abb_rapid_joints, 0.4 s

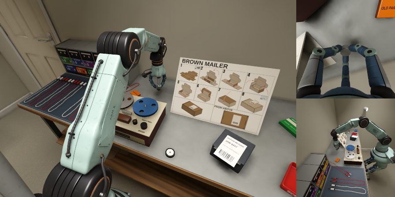R joints 1 38 67 0 65 -26, 592 -8 906, -2 0 -100, 90 43 -2, 21, tips 0 -19 145, 16 9 146, -16 9 146. Torso joints 210. Base. Camera -108 -242 1454, 69 31 -65, 33 -94 -8
MoveAbsJ [0.8,38.3,67.2,0.2,65.4,-26.0], vmax, fine, tool0;
g_MoveTo 20.8;
Set_thumb [0.0,-18.7,145.4];
Set_index [15.7,9.1,146.1];
Set_middle [-15.9,9.2,145.8];
Set_torso [209.7];
Set_base [0.0,0.0,0.0];

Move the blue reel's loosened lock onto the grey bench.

MoveAbsJ [0.7,45.9,62.8,0.0,61.7,-10.0], vmax, fine, tool0;
g_MoveTo 5.8;
Set_thumb [0.0,1.0,134.7];
Set_index [-10.0,-5.2,129.1];
Set_middle [8.9,-4.2,129.8];
Set_base [-0.1,0.1,0.0];
